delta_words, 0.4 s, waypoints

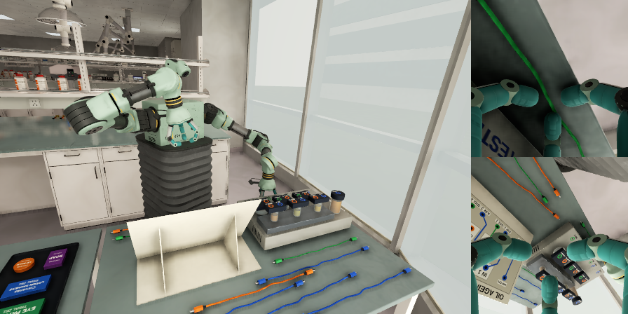R -188 253 876, 18 97 18, 67 -26 70, 39, tips 0 -28 133, 24 14 132, -24 14 132. L 192 657 1131, 0 100 0, -39 0 92, 25, tips 0 21 132, 18 -10 132, -18 -6 132. Base. Camera 658, 1 33 94, 100 -4 0

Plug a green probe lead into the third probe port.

R right 0 open 1t500500500i500500500m500500500 L left 1 down 6 tipaway 0 open 4t500500500i500500500m497490504 B500500500
